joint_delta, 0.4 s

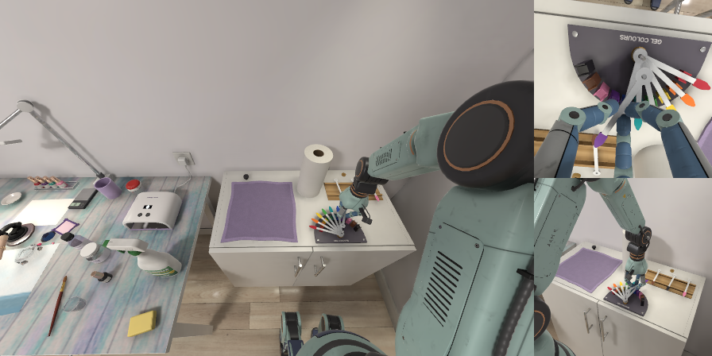R joints 9 24 114 2 33 -81, 420 -68 68, 0 0 -100, 33 94 0, 8, tips 0 -14 148, 8 6 146, -9 6 146. Torso joints 253. Base. Camera 51 215 697, 65 4 -76, 6 -100 0

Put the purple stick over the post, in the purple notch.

R482498518420495585492t500504498i498497499m502498499 B500500500
